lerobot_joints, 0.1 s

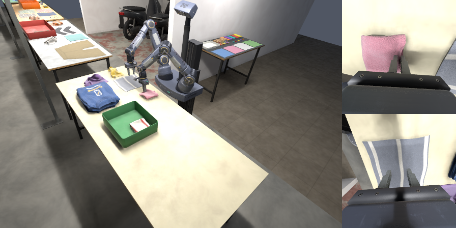R joints 18 13 11 116 -28 52 -81, 377 -297 125, 0 0 -100, 100 0 0, 43. L joints -50 59 -5 93 -21 53 63, 360 -88 34, 0 20 -98, 0 -98 -20, 9. Torso joints 487. Base. Camera 1208 1197 1045, -53 -55 -64, -76 64 8
{"right_j1.pos": 18.4, "right_j2.pos": 12.7, "right_j3.pos": 10.5, "right_j4.pos": 115.7, "right_j5.pos": -28.5, "right_j6.pos": 52.2, "right_j7.pos": -80.5, "right_grip.pos": 39, "left_j1.pos": -50.3, "left_j2.pos": 58.8, "left_j3.pos": -5.0, "left_j4.pos": 93.4, "left_j5.pos": -21.1, "left_j6.pos": 53.4, "left_j7.pos": 63.1, "left_grip.pos": 8, "t1.pos": 486.7, "forward.pos": 0.0, "left.pos": 0.0, "turn_left.pos": 0.0}

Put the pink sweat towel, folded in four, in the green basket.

{"right_j1.pos": 18.4, "right_j2.pos": 12.7, "right_j3.pos": 10.5, "right_j4.pos": 115.7, "right_j5.pos": -28.5, "right_j6.pos": 52.3, "right_j7.pos": -80.5, "right_grip.pos": 39, "left_j1.pos": -51.3, "left_j2.pos": 60.1, "left_j3.pos": -5.2, "left_j4.pos": 91.5, "left_j5.pos": -21.0, "left_j6.pos": 55.4, "left_j7.pos": 63.6, "left_grip.pos": 31, "t1.pos": 486.7, "forward.pos": 0.0, "left.pos": 0.1, "turn_left.pos": 0.0}
